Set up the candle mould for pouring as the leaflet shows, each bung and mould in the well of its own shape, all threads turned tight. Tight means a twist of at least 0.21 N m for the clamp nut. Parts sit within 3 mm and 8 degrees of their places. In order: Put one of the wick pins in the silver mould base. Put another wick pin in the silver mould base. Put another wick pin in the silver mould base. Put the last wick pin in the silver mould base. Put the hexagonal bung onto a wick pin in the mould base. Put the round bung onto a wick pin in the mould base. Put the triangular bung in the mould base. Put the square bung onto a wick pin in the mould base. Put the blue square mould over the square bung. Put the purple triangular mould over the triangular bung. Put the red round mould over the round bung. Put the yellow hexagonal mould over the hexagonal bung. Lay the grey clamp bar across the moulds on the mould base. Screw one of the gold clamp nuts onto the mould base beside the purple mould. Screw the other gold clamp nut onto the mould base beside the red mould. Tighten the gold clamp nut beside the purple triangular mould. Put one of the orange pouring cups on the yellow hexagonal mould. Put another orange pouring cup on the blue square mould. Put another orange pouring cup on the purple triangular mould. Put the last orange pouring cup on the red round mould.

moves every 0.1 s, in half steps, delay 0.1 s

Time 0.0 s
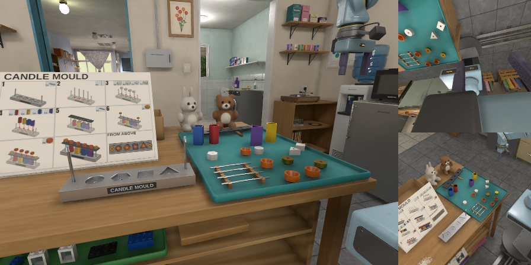C515 R608494407500600500597500523072e616408334

hold
B500504500
B500514500
B500528500
B500542500
B500552500
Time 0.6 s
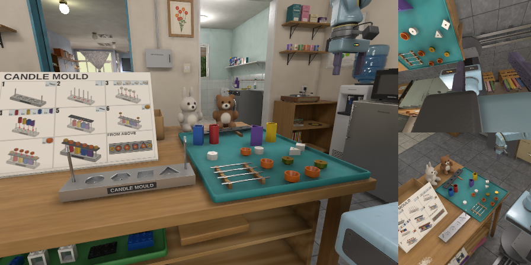C515 R601494406500600500597500523072e610408332

B500556500
B500559500
B500555500
B500551500
B500542501
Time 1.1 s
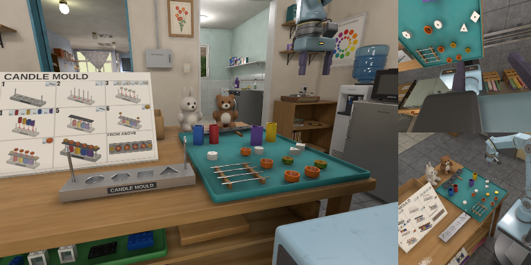C515 R571494398500600500597500523072e581408325

B500529501
B500515500
hold
hold
hold
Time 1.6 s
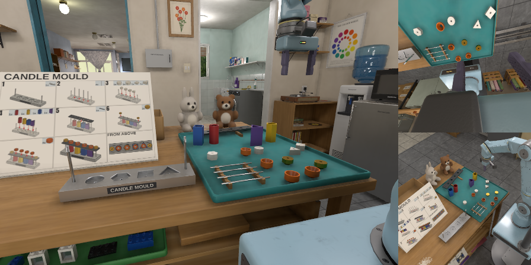C515 R560494396500600500597500523072e567408322

hold
hold
hold
R500504500
R500512500e500512500
R500526500e500528500
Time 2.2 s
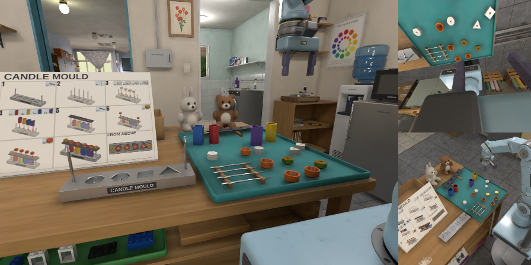C515 R560494396500600500597500523072e568408322

R500538500e500538500
R500546500e500540503
R500552500e501542504
R500546500e500542503
R500540500e500542500
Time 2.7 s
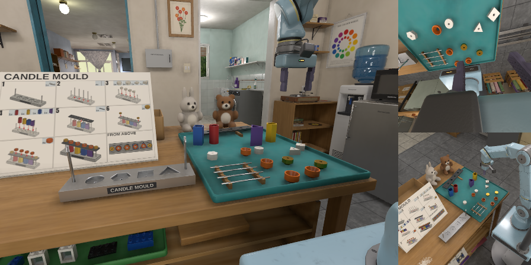C515 R560506396500600500597500524072e568417323

R500538500e499542498
R500544500e500542500
R500542500e500540500
R500538500e500540500
R500540500e500542500
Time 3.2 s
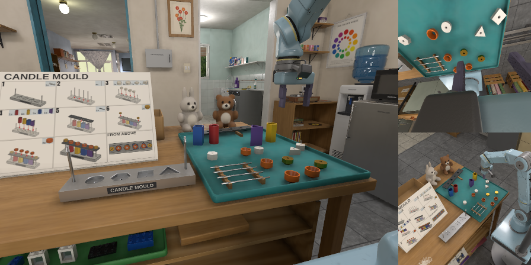C515 R560518396500600500597500523072e568428323

R500540500e500542500
R500540500e500542500
R500534500e500540497
R500528500e501538494
R500514500e501522494
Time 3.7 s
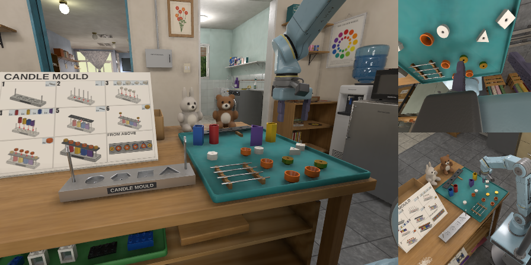C515 R560528396500600500597500523072e568440323

hold
hold
hold
hold
R489504491494512499460
R475510479486528498460
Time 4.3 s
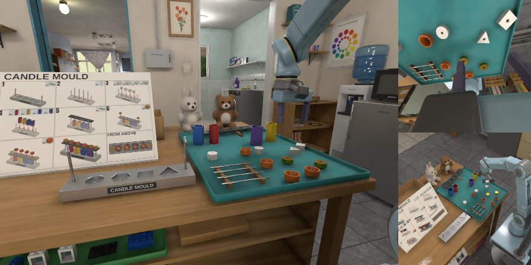C515 R560529396500600500597500523072e568443322

R455518466476546498460
R440522455467562502460
R430524447463572507468
R430524447465572510500
R428524448466572515500
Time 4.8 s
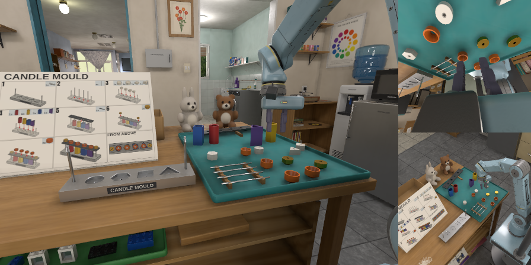C515 R548533385494597478597500476018e564444326

R425524451467572519500
R423524452469574525500
R423524455474574529500
R430520462481566528500
R435516465485562531500
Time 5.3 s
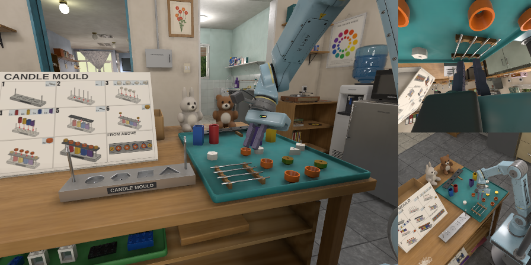C515 R528540372457584467561500421015e563445327

R451512474490550524500
R467510482495536516500
R481506491497520510500
hold
R500500500
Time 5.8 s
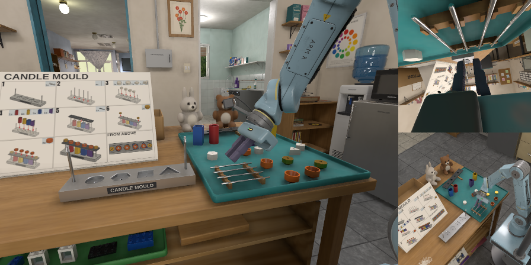C515 R516543365432571482525499403015e563444324

hold
hold
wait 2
R502512499501502502500
R500524497
R500534497500502500500
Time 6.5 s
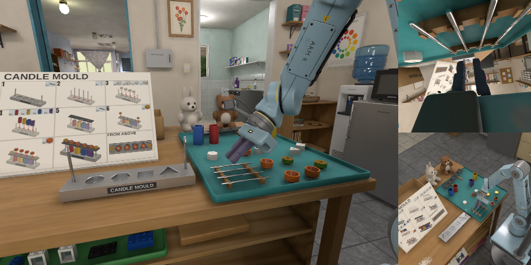C515 R516545365431570483524500403015e563444325

R500534497
R502526496
R502518496
hold
hold
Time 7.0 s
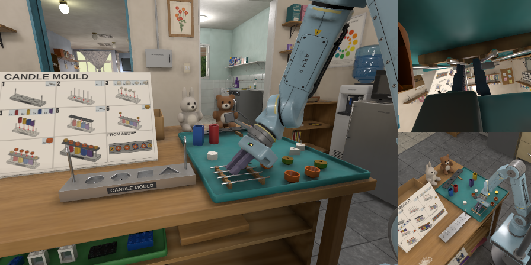C515 R516552364431571484523500403015e561446331

R500500500500500500485
hold
hold
hold
hold
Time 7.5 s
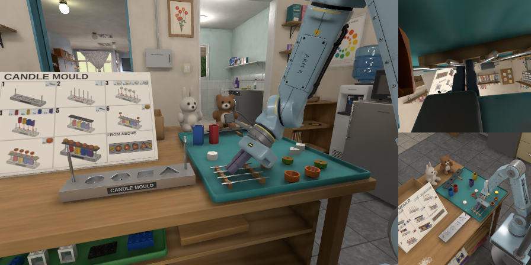C515 R516552364431571484523500403003e561446331

hold
R496488498500498497500
R490476493503494493500
R466466477508478480500
R443458462513460463500
R430454454518452457500
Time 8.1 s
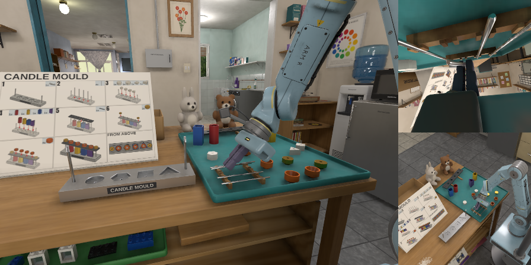C515 R513548362438576480530500405003e560444325

R430454457523452456500
R427460464528450457500
R423464469534446458500
R422474480538446460500
R421486493543448464500
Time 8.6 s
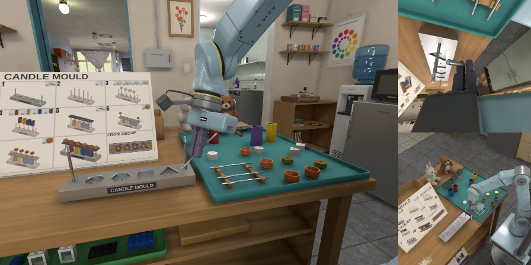C515 R493536351482597483571501430003e553442313

R417500508548448470500
R417510518548446475500
R419514521548450480500
R422514519545454487500
R426512514543458491500
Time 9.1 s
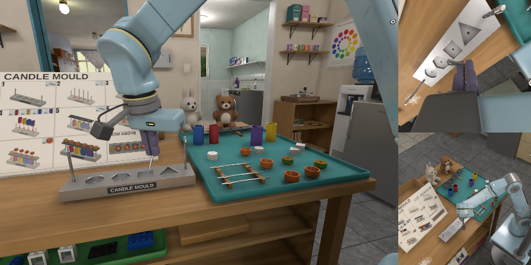C515 R470535352507597525596500472003e534447313

R427508508540460494500
R431504500535466497500
R436502497532468499500
R439502495528470502500
R442502495527472503500
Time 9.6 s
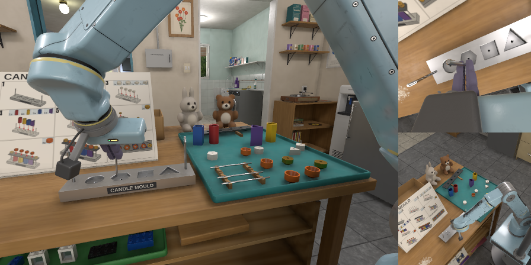C515 R450537353496582557600500507003e521453308

R455502496522478504500
R470500497514486502500
R487500499507494503500
hold
hold
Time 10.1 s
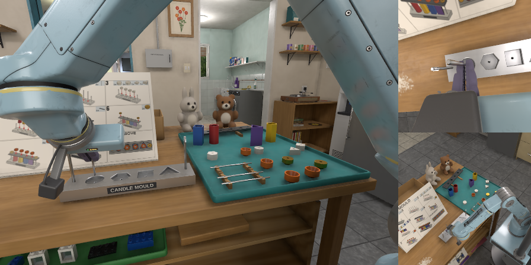C515 R440537351483571568597500524003e516455304

hold
hold
hold
hold
hold
hold
R501500502
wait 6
R500502500
R500506500
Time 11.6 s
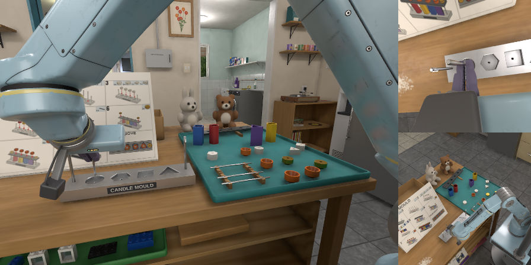C515 R440537351483571568597501524003e516455304

R499510498
R499510498
R497510500
R498510501
R500510500
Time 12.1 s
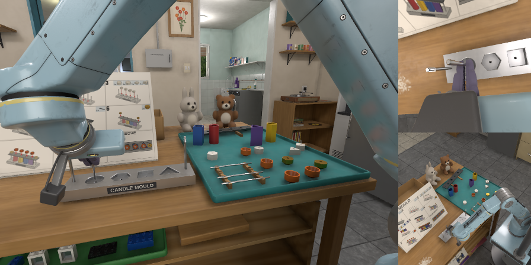C515 R440540351483571569597500524003e514456304

R500510500
R500510500
R500510500
R500512500
R500512500
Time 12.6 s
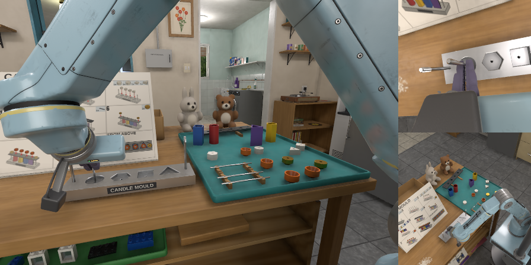C515 R440542351483571568597501524003e513457304

R500510500
R500510500
R500508500
hold
hold
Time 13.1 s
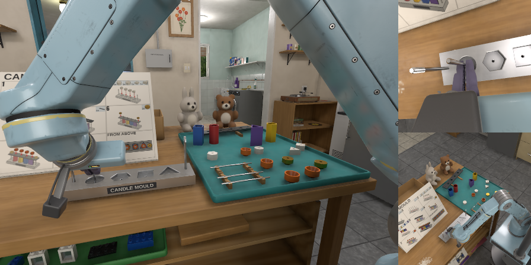C515 R440545351483571569597501524003e512458304

R501502502499500498510
R501502502499500498508
R500502500500500500500
R500500500
hold
hold
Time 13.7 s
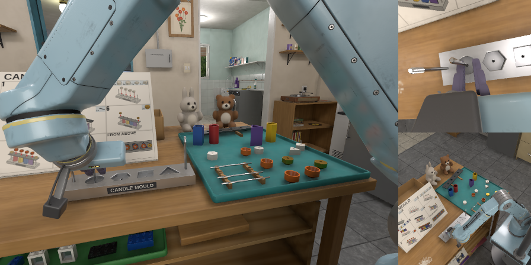C515 R440545351483571568597500524014e512458304

R499490491
R500480480499502498500
R521470470490510497500
R548466470479520498500
R580472484464536499500
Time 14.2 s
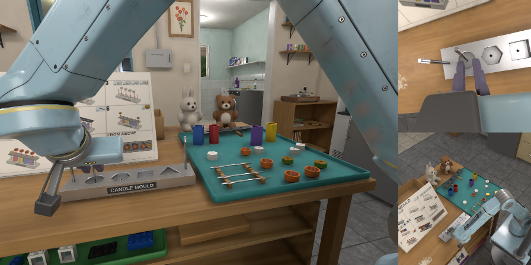C515 R441541347486573567598500521014e514456303

R598486496452548498500
R606492500447552501500
R606490500446554507500
R601494503445554513500
R595498508447554519500
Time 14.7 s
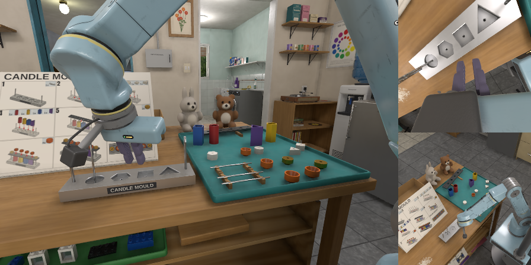C515 R467536346506595532598501478014e532448309

R588504513449556525500
R582508517452556530500
R575512525457554533500
R568512530463550534500
R564514538467546536500
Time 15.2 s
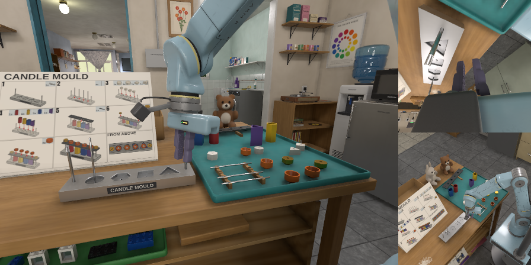C515 R490538350487598487574501433014e550443314

R563514546473544537500
R559514551479542535500
R554514555482538533500
R553514556486534532500
R547512552489532530500
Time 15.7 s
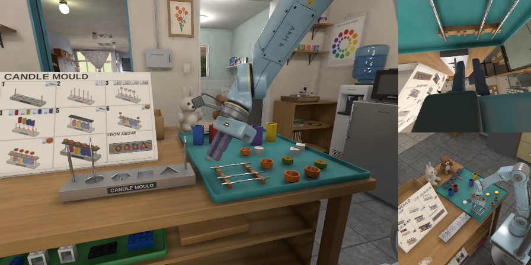C515 R506541363449583477541500409014e559443321

R536508540494524522500
R522506526498514514500
R508502511500506507500
hold
R500500500
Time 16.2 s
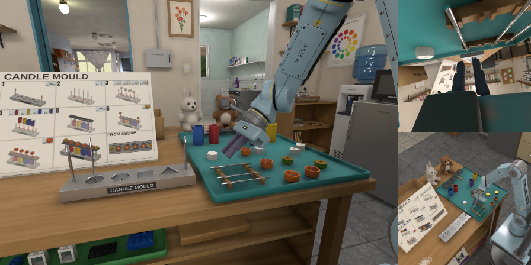C515 R514543372431571484523501403014e563445329

hold
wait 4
R500512500
R500524497497500500500
R500532497
R500534497
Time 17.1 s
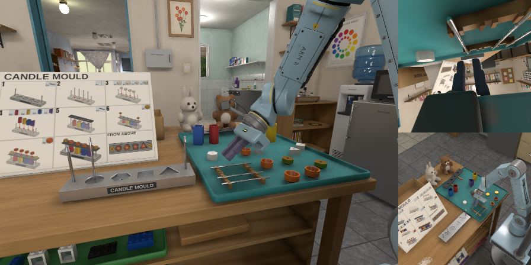C515 R514546372431571483523500403014e562446331

R500528497
R502516496
R500508497
hold
hold
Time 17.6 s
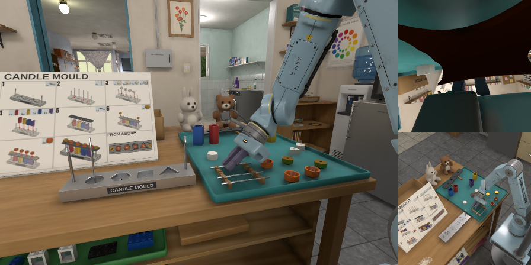C515 R515552371431571483523500403014e561448335

R500498500500500500486
hold
hold
hold
hold
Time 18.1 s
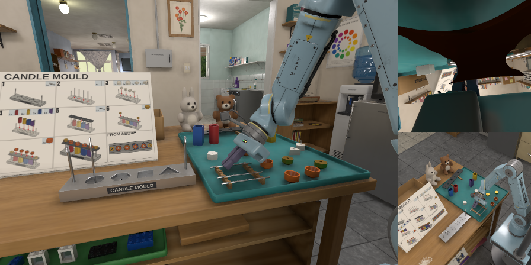C515 R515552371431571483523500403003e561448335

hold
R499490498500498497500
R494480492503494493500
R475470476508478480500
R456466460511462465500
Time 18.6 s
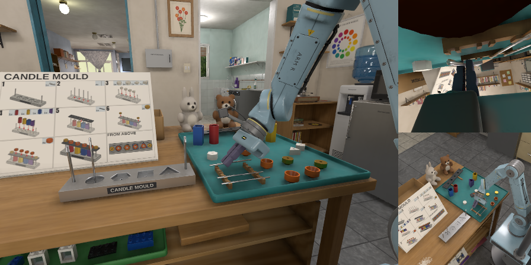C515 R514549370435574482527500404003e561447333

R445464451519452454500
R444464449525446452500
R443466452530446456500
R442468458534446458500
R442474468539448462500
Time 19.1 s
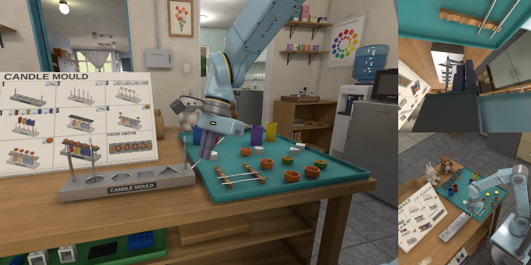C515 R499539357479596481568500427003e554443317

R441478473543448467500
R443482482546448472500
R440486489547448476500
R436492494546450482500
R437496498545454487500
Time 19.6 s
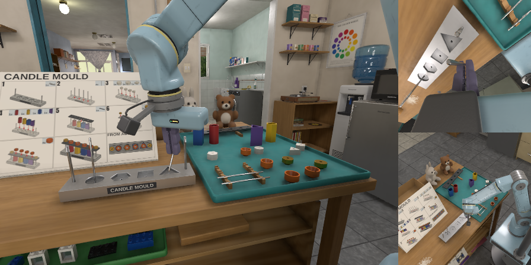C515 R482534351506598521595500468003e544443310

R437502506543458491500
R437504508538462495500
R437508511533466498500
R436510514533470501500
R440512516530472503500
